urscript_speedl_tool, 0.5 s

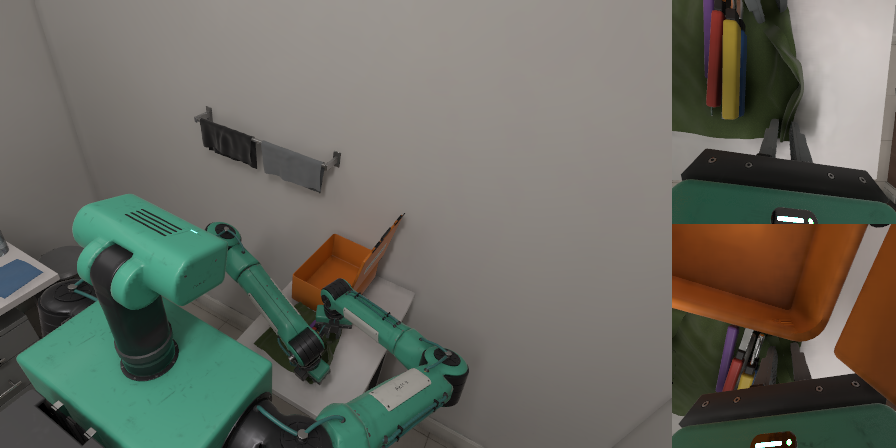R 97 1048 780, 4 100 8, 100 -4 -7, 20. L 38 1046 633, 13 97 22, 78 4 -63, 17. Base. Camera 1063, 6 61 79, 99 -10 0

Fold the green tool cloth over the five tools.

speedl(in_tool([0.001, -0.004, -0.002, 0.00, 0.01, 0.00]), a=5) # right
rq_move(227) # right
speedl(in_tool([0.001, -0.002, 0.000, 0.00, 0.00, 0.00]), a=5) # left
rq_move(230) # left
set_base([0.000, 0.000, 0.000])
